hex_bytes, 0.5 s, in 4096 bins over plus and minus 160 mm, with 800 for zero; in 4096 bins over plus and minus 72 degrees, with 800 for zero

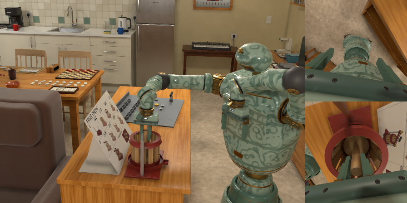R -21 685 1360, -1 100 -1, -99 -1 11, 23. L 364 605 1271, 0 100 0, -52 0 86, 110. Base. Camera 832, 1 35 94, 100 -2 0

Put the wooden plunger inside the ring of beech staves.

7F57F78A7800800800FFF800800800800800800000800800800
